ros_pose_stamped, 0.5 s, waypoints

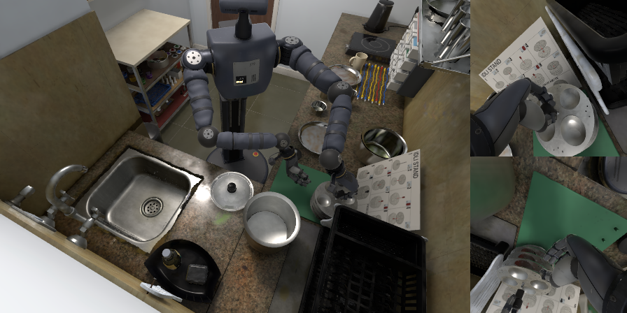R 596 150 116, 80 56 -20, -17 -11 -98, 18, tips 15 30 124, 21 64 126, 4 63 125, -13 64 122, -28 66 109. L 712 230 170, 0 0 -100, -50 -86 0, 18, tips 14 -30 124, 24 -56 124, 4 -69 125, -10 -43 56, -22 -42 51. Base. Camera 1012 -303 1028, -56 16 -81, 26 96 1
right_pose: {position: {x: 0.5959, y: 0.1499, z: 0.1158}, orientation: {x: -0.687, y: 0.360, z: -0.291, w: 0.559}}
right_gripper: {position: 0.0179}
right_thumb: {thumb_x: 0.0148, thumb_y: 0.0305, thumb_z: 0.1243}
right_index: {index_x: 0.0207, index_y: 0.0637, index_z: 0.1257}
right_middle: {middle_x: 0.0038, middle_y: 0.0631, middle_z: 0.1249}
right_ring: {ring_x: -0.0128, ring_y: 0.0636, ring_z: 0.1215}
right_little: {little_x: -0.0278, little_y: 0.0661, little_z: 0.1088}
left_pose: {position: {x: 0.7120, y: 0.2301, z: 0.1703}, orientation: {x: -0.965, y: 0.262, z: 0.002, w: 0.001}}
left_gripper: {position: 0.0176}
left_thumb: {thumb_x: 0.0143, thumb_y: -0.0298, thumb_z: 0.1237}
left_index: {index_x: 0.0235, index_y: -0.0557, index_z: 0.1242}
left_middle: {middle_x: 0.0041, middle_y: -0.0690, middle_z: 0.1253}
left_ring: {ring_x: -0.0098, ring_y: -0.0427, ring_z: 0.0561}
left_little: {little_x: -0.0218, little_y: -0.0418, little_z: 0.0506}
base: {forward: 0.0000, left: 0.0000, turn_left: 0.000}

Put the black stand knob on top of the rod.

right_pose: {position: {x: 0.5957, y: 0.1501, z: 0.1160}, orientation: {x: -0.687, y: 0.360, z: -0.291, w: 0.559}}
right_thumb: {thumb_x: 0.0152, thumb_y: 0.0303, thumb_z: 0.1248}
right_index: {index_x: 0.0206, index_y: 0.0636, index_z: 0.1257}
right_middle: {middle_x: 0.0038, middle_y: 0.0630, middle_z: 0.1249}
right_ring: {ring_x: -0.0128, ring_y: 0.0640, ring_z: 0.1214}
right_little: {little_x: -0.0278, little_y: 0.0662, little_z: 0.1088}
left_pose: {position: {x: 0.7134, y: 0.2302, z: 0.1563}, orientation: {x: -0.965, y: 0.262, z: 0.001, w: 0.001}}
left_gripper: {position: 0.0025}
left_thumb: {thumb_x: 0.0189, thumb_y: -0.0657, thumb_z: 0.1077}
left_index: {index_x: 0.0206, index_y: -0.0436, index_z: 0.1192}
left_middle: {middle_x: 0.0048, middle_y: -0.0432, middle_z: 0.1124}
left_ring: {ring_x: -0.0099, ring_y: -0.0429, ring_z: 0.0561}
left_little: {little_x: -0.0215, little_y: -0.0418, little_z: 0.0505}
base: {forward: -0.0001, left: 0.0000, turn_left: 0.000}
